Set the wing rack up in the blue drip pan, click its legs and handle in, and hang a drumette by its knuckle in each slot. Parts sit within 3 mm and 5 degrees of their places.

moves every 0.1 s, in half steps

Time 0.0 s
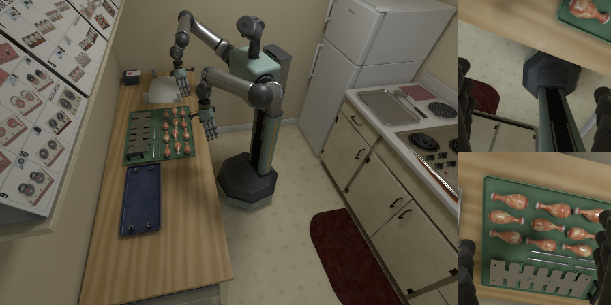C547 R429713585500600500545500411126t500425645i523574647m500574647r477574647e438636658 L475716495500600499454501589126t500576645i523426647m500426647r477426647e537639456

R502498501 L502498501
R502494501 L502494501
R502486501e499486497 L502484501e497486501
R503472502e498472496 L502472501e497472501
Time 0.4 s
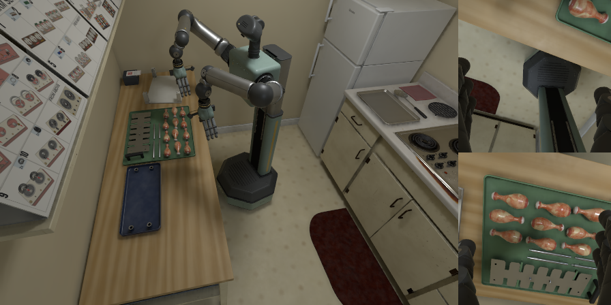C547 R429711585500600500545500411126t500425645i523574647m500574647r477574647e439635658 L475714494500600499454501589126t500576645i523426647m500426647r477426647e537638457

R503458502e498462496 L503458502e497462501
R503450502e499458497 L503450502e499458502
R502450501e500456496 L502450501e499456502
R503452499e500456496 L502452501e497458501
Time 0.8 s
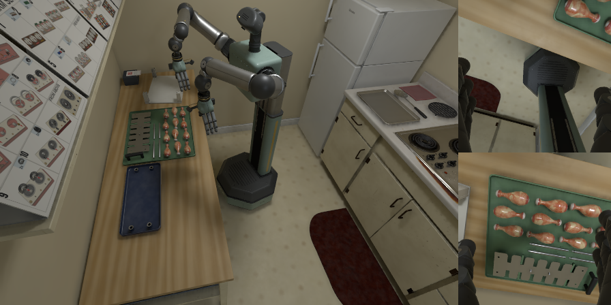C547 R429701585500600500545500411126t500425645i523574647m500574647r477574647e439626658 L475704495500600499454501589126t500576645i523426647m500426647r477426647e538628457

R502456501e499458497 L502456501e497460501
R502462501e498462496 L502462501e496462500
R502458501e498460496 L502460501e497460501
R502456501e498460496 L503458502e497460501
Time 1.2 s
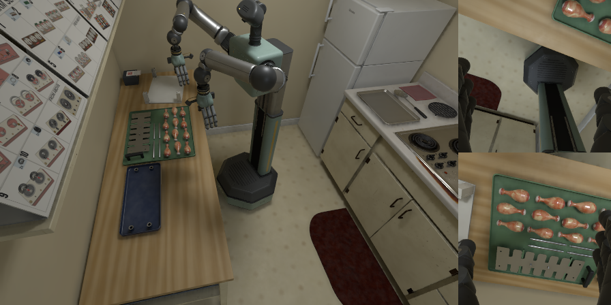C547 R429692585500600500545500411126t500425645i523574647m500574647r477574647e439617658 L475695494500600499454501589126t500576645i523426647m500426647r477426647e538619457

R503460502e498460496 L503460502e497460501
R504458500e499458497 L503456502e497458501
R503460499e498460496 L502458501e497460501
R502458501e498460496 L502458501e496460500
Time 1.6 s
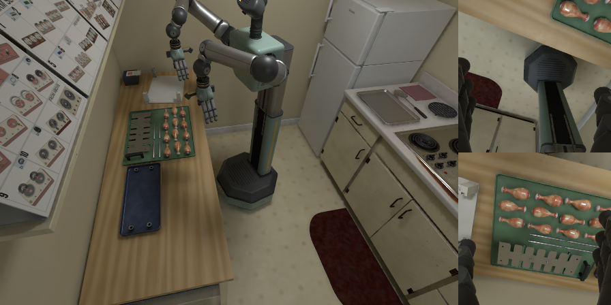C547 R429683585500600500545500411126t500425645i523574647m500574647r477574647e439608658 L475686495500600499454501589126t500576645i523426647m500426647r477426647e538610457

R502462501e497462498 L502464501e496462500
R502474501e495468497 L502474501e495468497
R503488502
hold
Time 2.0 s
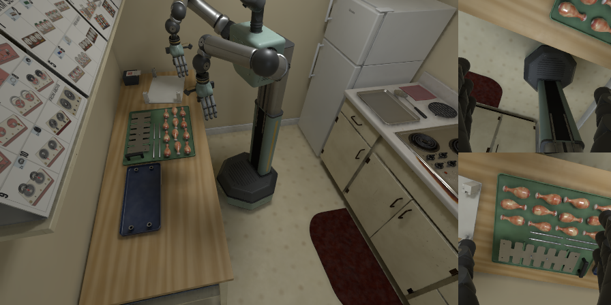C547 R430679585500600500545500411126t500425645i523574647m500574647r477574647e438601658 L475682495500600499454501589126t500576645i523426647m500426647r477426647e537604456

hold
hold
hold
R494512499500494500500t500501500i500499500m500499500r500499500e501496494 L515500495500496500500e512494500
R481530496500488500500t500505500i500495500m500495500r500495500e502492489 L526504487500492500500e529488498
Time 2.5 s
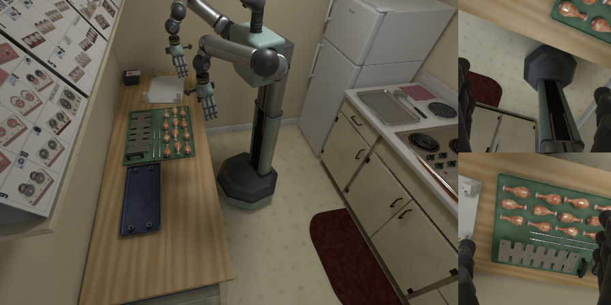C547 R429680585500600500547500412126t500425645i523573647m500573647r477573647e439601658 L476682494500600499453501588126t500576645i523426647m500426647r477426647e538604456

R467554490498478499500t500508500i500492500m500492500r500492500e497494482 L544510475500484500500e551486492
R454574488498470499500t500510500i500490500m500490500r500490500e484510475 L564518465500476500500e569490489
R445588487496466500500t500510500i500490500m500490500r500490500e473530471 L575522458500472500500e582492489
R441592487496464500500t500508500i500490500m500490500r500490500e464550470 L580522453500470500500e586504487
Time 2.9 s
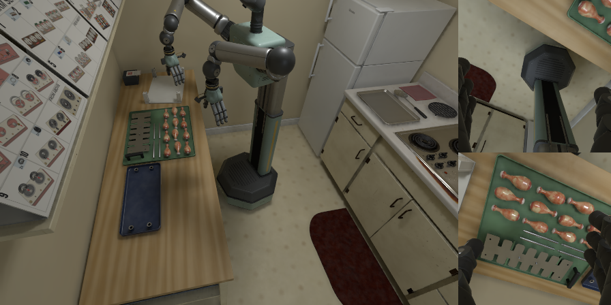C547 R419695583501600500564499423109t500435646i523562647m500562647r477562647e436603653 L488686487500600499439501579126t500576645i523426647m500426647r477426647e553601454

R441590487497464501500t500507499i500489499m500489499r500489499 L579522455500470500500e584528479
R441594487498464499500t500506499i500489499m500489499r500489499 L580524456498470499500e581546475
R442588485496464500500t500506500i500489500m500489500r500489500e469558462 L577522459498472499500e574552480
R441590487496464500500t500507499i500489500m500489500r500489500e467572465 L571520460498474499500e570544487
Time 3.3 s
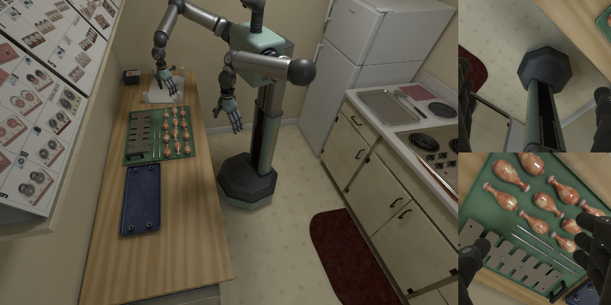C547 R405715580503600499582497443089t500443645i523549646m500549646r477549646e429615645 L505691477499600499423500564126t500576645i523426647m500426647r477426647e572610449

R440592489497464501500t500508499i500489500m500489500r500489500e470576460 L553514473498480499500e552524498
R440592489498464499500t500509500i500489500m500489500r500489500e475580456 L532508484499488497500e530506501
R437594489498464499500t500510500i500489500m500489500r500489500 L516502496e511496502
R437594489498464499500t500510500i500488500m500488500r500488500e486570439 L504498500500498500500
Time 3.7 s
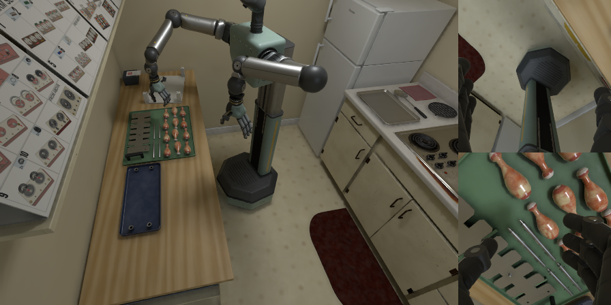C547 R392735577505600499594495467068t500451645i523536646m500536646r477536646e423630636 L513694472500600499417500556126t500576645i523426647m500426647r477426647e581614449

R440592489497466501500t500510500i500488500m500488500r500488500e492578438
R447584488497468501500t500510500i500488500m500488500r500488500e496576438
R461564492497474501500t500511500i500495500m500495500r500495500e501564445
R475542495498484499500t500512500i500495500m500495500r500495500e504546456 Le492492502
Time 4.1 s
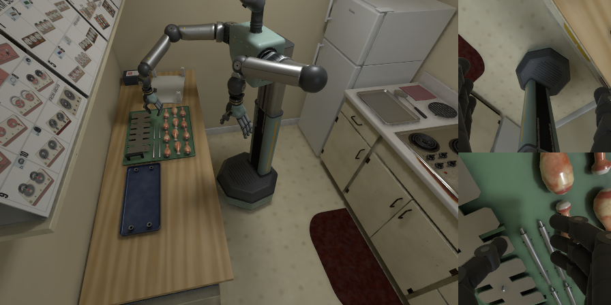C547 R380753575506600500599494490044t500462645i523524647m500524647r477524647e422645623 L512694472500600499417500556126t500576645i523426647m500426647r477426647e581614449

R489520498499494502500t500512500i500496500m500496500r500496500e502522476 L502500504
R499506502499498502500t500512500i500497500m500497500r500497500e500512493
Rt500503499i500497499m500497499r500497499
Rt500511496i500493498m500493498r500493498
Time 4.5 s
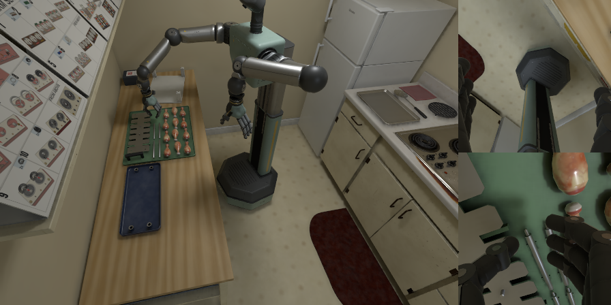C547 R378756574506600499600494494028t500474645i523520646m500520646r477520646e423648621 L513694472500600500417500556126t500576645i523426647m500426647r477426647e581614449

Rt500502500i500499500m500499500r500499500
Rt500502500
R502498504t500509498i500497499m500497499r500497499 L502498504
Rt500500501i500502501m500502501r500502501 L502496504
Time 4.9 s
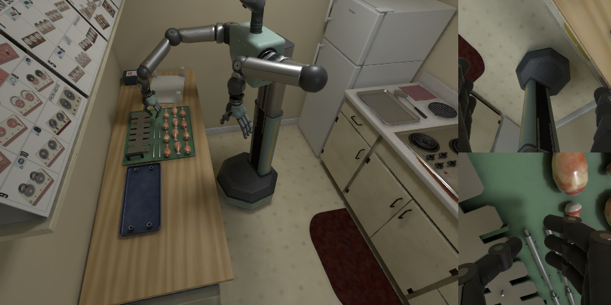C547 R378756574506600499600494494022t500479644i523518646m500518646r477518646e422648621 L512694472500600500417500556126t500576645i523426647m500426647r477426647e581614449

Rt500503500i500499500m500499500r500499500
Rt500497502i500503501m500503501r500503501
hold
hold
R503498502 B501502505
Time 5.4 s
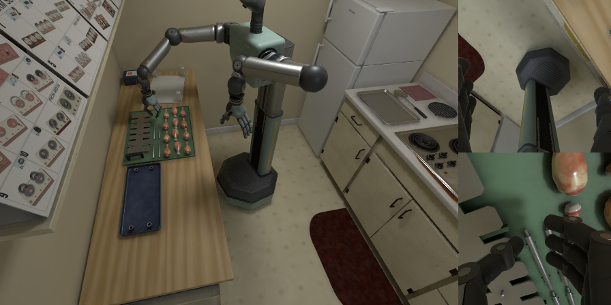C547 R378756574506600499600494493023t500479645i523519646m500519646r477519646e422648621 L513694472500600499417500556126t500576645i523426647m500426647r477426647e581614449

B505509518
B510518536
L505502491500500500500 B513526551
B515530559
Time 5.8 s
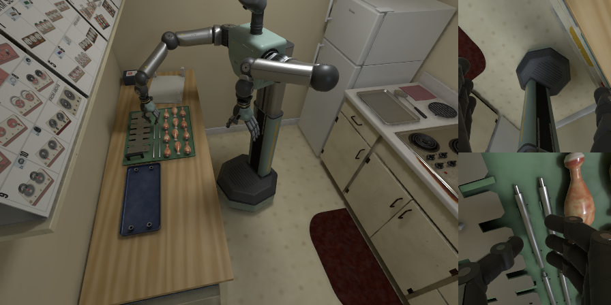C547 R380756551506600499600494503023t500479645i523519646m500519646r477519646e420648601 L523693463500600499412501547126t500576645i523426647m500426647r477426647e594614445

B515529557
R504496505502500501500 B512524547
R499496513 B508515531
B503506514
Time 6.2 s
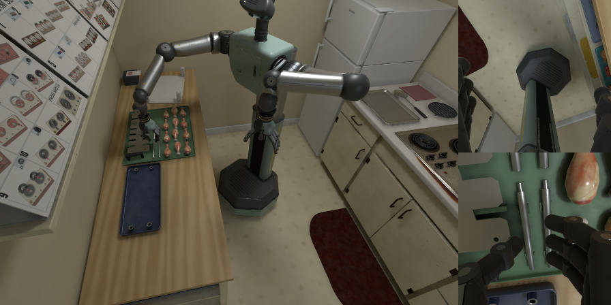C547 R389755513506600502598494517023t500479645i523519646m500519646r477519646e420648571 L544694445500600500406500534126t500576645i523426647m500426647r477426647e615614441

hold
hold
hold
hold
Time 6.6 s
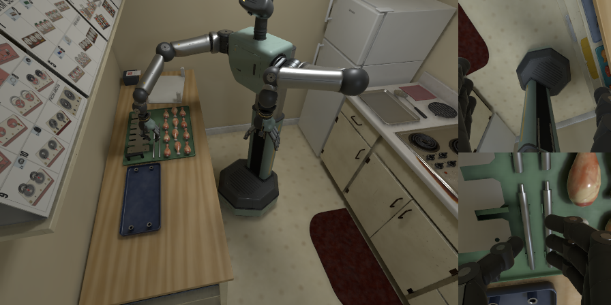C547 R388756515506600501598494517023t500479645i523519646m500519646r477519646e420648570 L543693448500600499406501534126t500576645i523426647m500426647r477426647e615614441

hold
hold
hold
hold
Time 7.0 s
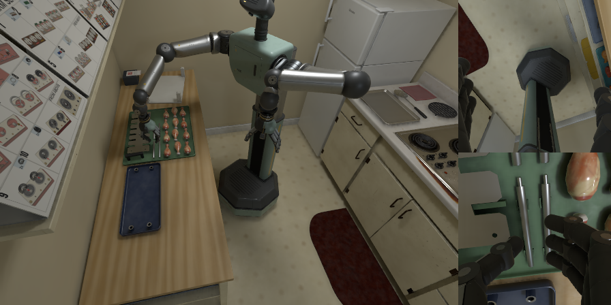C547 R389755514506600501598494518023t500479645i523519646m500519646r477519646e420648570 L544694446500600499406500534126t500576645i523426647m500426647r477426647e615614441

hold
Rt500499500i500494500m500494500r500494500
hold
hold
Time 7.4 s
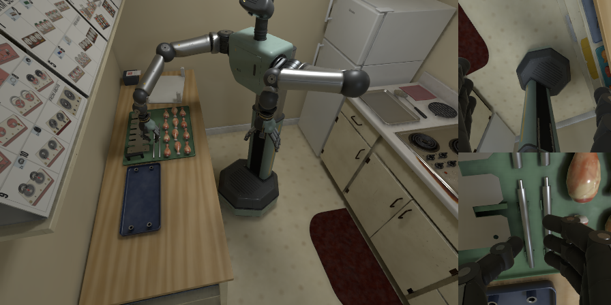C547 R388756514506600501598494518020t500478645i523516647m500516647r477516647e420648570 L543694447500600499406501534126t500576645i523426647m500426647r477426647e615614441

Rt500499500i500497500m500497500r500497500
hold
hold
hold
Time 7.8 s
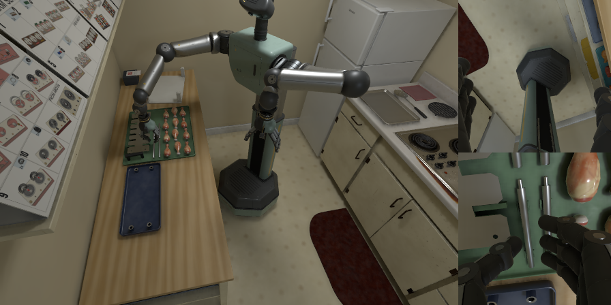C547 R388756514506600501598494518018t500477645i523513647m500513647r477513647e420648570 L543694447500600499406501534126t500576645i523426647m500426647r477426647e615614441

hold
hold
R501514503
R498530503
R496548507
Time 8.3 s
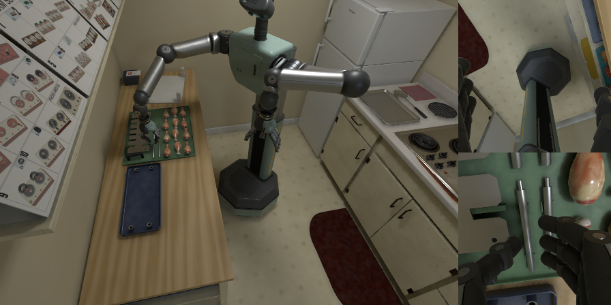C547 R388759514506600501598494518018t500477645i523513646m500513646r477513646e421650569 L543694447500600499406500534126t500576645i523426647m500426647r477426647e615614441

R493552505499498502500
R485540503
R480518498e517534475
R487506499e513526482
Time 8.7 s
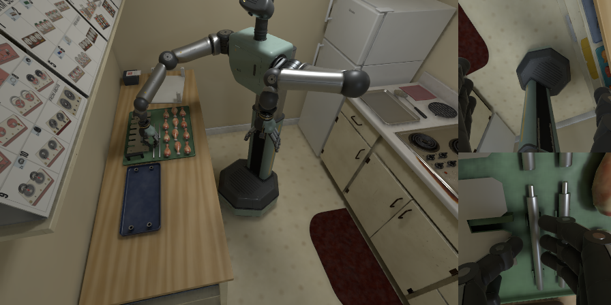C547 R385767514505600501598494519017t500479645i523513647m500513647r477513647e423658565 L543694447500600499406501534126t500576645i523426647m500426647r477426647e615614441

Rt500498500
R509506505t500496501
R519512506t500494501
R515516506t500493501
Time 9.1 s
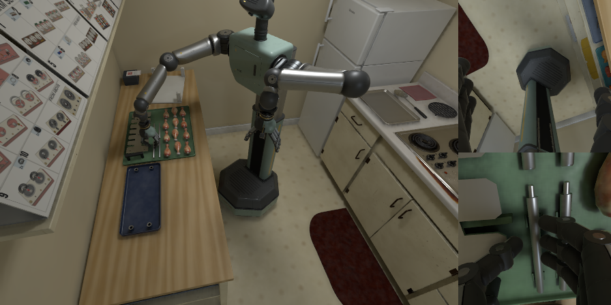C547 R386769514505600501598495519018t500477645i523513646m500513646r477513646e423659566 L543694447500600499406500534126t500576645i523426647m500426647r477426647e615614441

R504512505t500497501
R500506504t500500501
R501502503t500503500
Rt500504500
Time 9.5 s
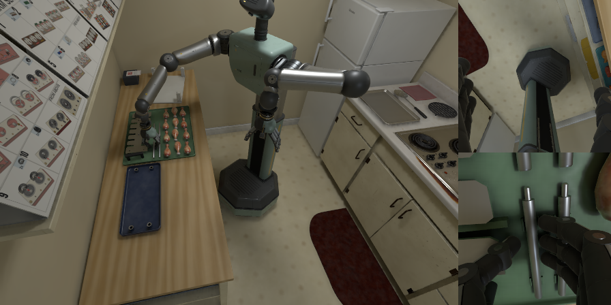C547 R386770514505600501598495518019t500476645i523513646m500513646r477513646e423660565 L543694447500600499406500534126t500576645i523426647m500426647r477426647e615614441

Rt500505500
Ri500490496m500490496r500490496
Rt500504499i500488495m500488495r500488495
Rt500503499
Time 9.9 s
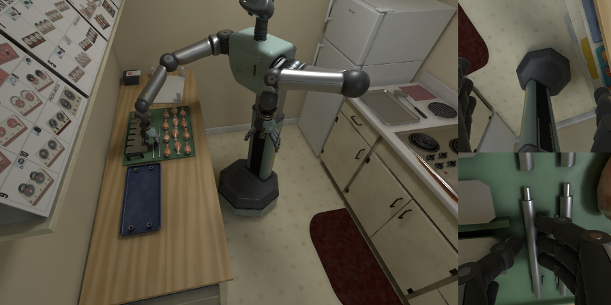C547 R386770514505600501598495519011t500478645i523507644m500507644r477507644e423660565 L543694447500600499406501534126t500576645i523426647m500426647r477426647e615614441

Rt500502498i500489495m500489495r500489495
Rt500499499i500489495m500489495r500489495
Rt500497499i500490495m500490495r500490495
R496502502t500497499i500491496m500491496r500491496
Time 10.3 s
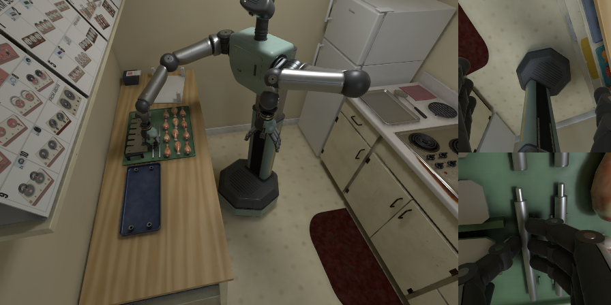C547 R387770514505600501598495519005t500476645i523499641m500499641r477499641e423660565 L544694447500600499406500534126t500576645i523426647m500426647r477426647e615614441

Ri500493497m500493497r500493497
Rt500503499i500496499m500496499r500496499
hold
hold
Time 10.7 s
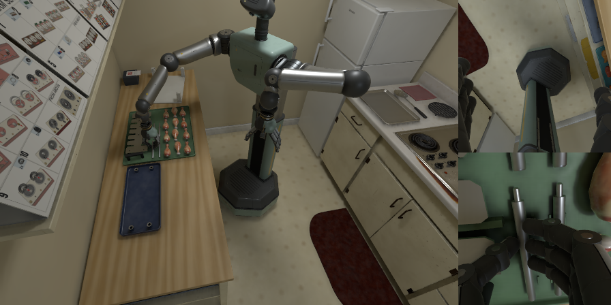C547 R387770514506600501598494519005t500475644i523498641m500498641r477498641e423660565 L544694447500600499406500534126t500576645i523426647m500426647r477426647e615614441

R491506504502500497500t500501500i500510505m500510505r500510505
R491506504502500492500t500503500i500508505m500508505r500508505
R494508503501500491500t500503499
R495506504501500494500t500502500
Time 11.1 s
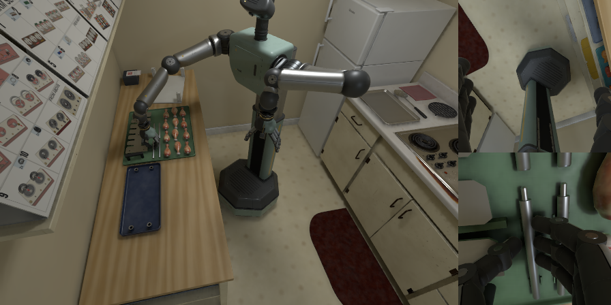C547 R386770514510599502598490519011t500478644i523506645m500507646r477507646e426662561 L543694447500600499406500534126t500576645i523426647m500426647r477426647e615614441

R500506504500500496500
R501506505
R504506505
hold
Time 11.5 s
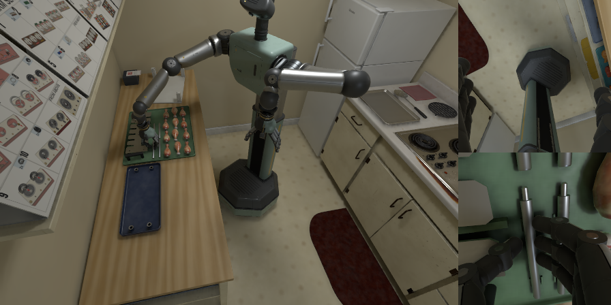C547 R386770514511599502598488518012t500478644i523507646m500507646r477507646e426663560 L544694447500600499406500534126t500576645i523426647m500426647r477426647e615614441

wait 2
Rt500499502i500502500m500502500r500502500
Rt500500502
Rt500501502i500502500m500502500r500502500
Ri500502500m500502500r500502500
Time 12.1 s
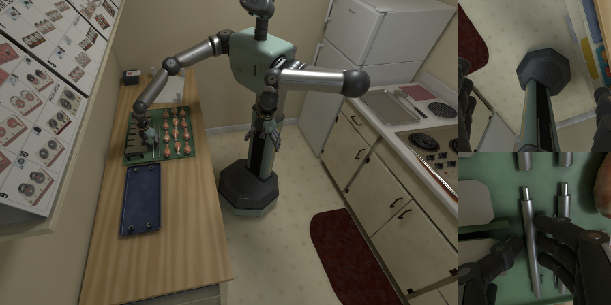C547 R386770514511599502598489518012t500479645i523509646m500509646r477509646e426663560 L543694447500600499406500534126t500576645i523426647m500426647r477426647e615614441

Ri500502500m500503500r500503500
Ri500503500m500503500r500503500
Ri500502500
hold
hold
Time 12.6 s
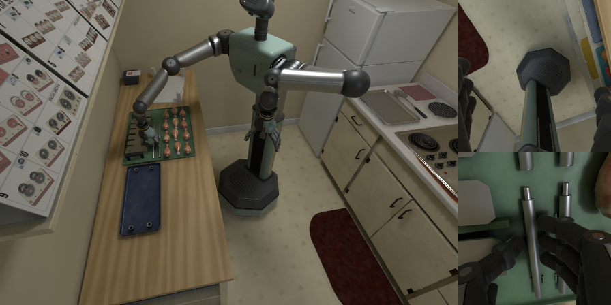C547 R386770514511599502598489518014t500480645i523511646m500512646r477512646e426663560 L543694447500600499406500534126t500576645i523426647m500426647r477426647e615614441

R508506507500500500500
R508502507500500504500
R506500506499500506500
R504498505498500508500
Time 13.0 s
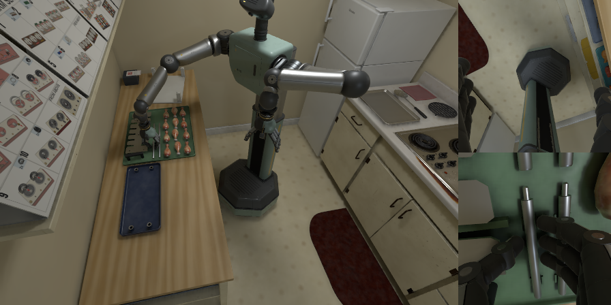C547 R386770514506600501598493518015t500479645i523512646m500512646r477512646e424661564 L543694447500600499406501534126t500576645i523426647m500426647r477426647e615614441

R502500504
R501504503
hold
hold
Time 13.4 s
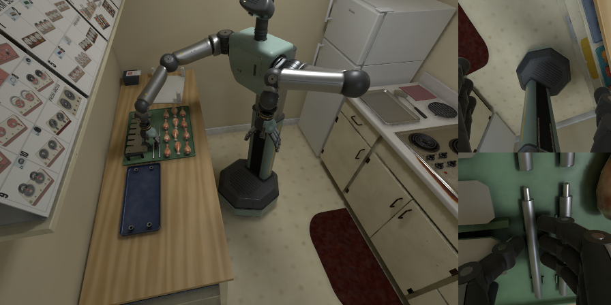C547 R386770514505600501598495518014t500480645i523512646m500512646r477512646e423661565 L543694447500600499406500534126t500576645i523426647m500426647r477426647e615614441

hold
Ri500488494m500488494r500488494
hold
Rm500489495r500489495
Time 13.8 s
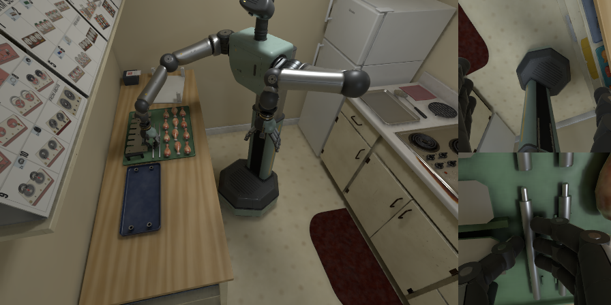C547 R386770514505600501598495518007t500479646i523504642m500504642r477504642e423661565 L543694447500600499406500534126t500576645i523426647m500426647r477426647e615614441

Ri500490495m500490495r500490495
Ri500491496m500491496r500491496
Ri500491497m500491497r500491497
Rm500492497r500492497
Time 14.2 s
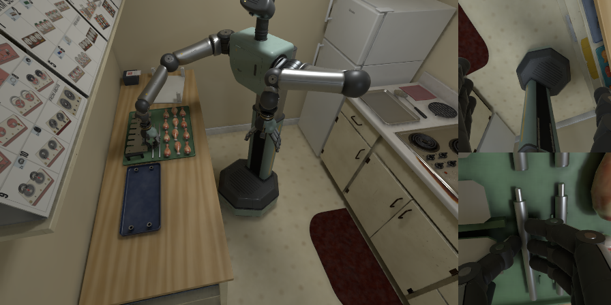C547 R387770514505600501598495518005t500477646i523499640m500499640r477499640e423661565 L544694447500600499406500534126t500576645i523426647m500426647r477426647e615614441

Ri500493498m500492497r500492497
Rm500493497
hold
hold
R489508503500500496500t500507498i500510506m500510506r500510506
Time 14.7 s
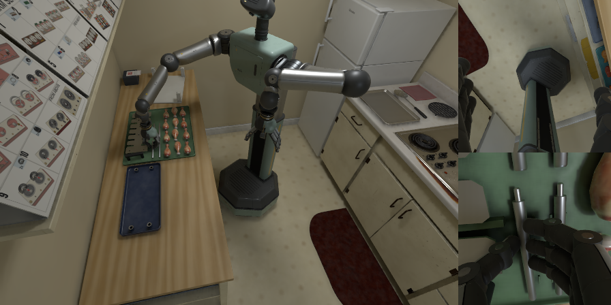C547 R387770514506600501598494518005t500476647i523498640m500498640r477498641e423661565 L544694447500600499406500534126t500576645i523426647m500426647r477426647e615614441

R487510502502500492500t500511496i500509505m500509505r500509505
R489510503502500492500t500512495i500506503m500506503r500506503
R494508503501500494500t500505498i500501501m500501501r500501501
R498506503i500499500m500499500r500499500
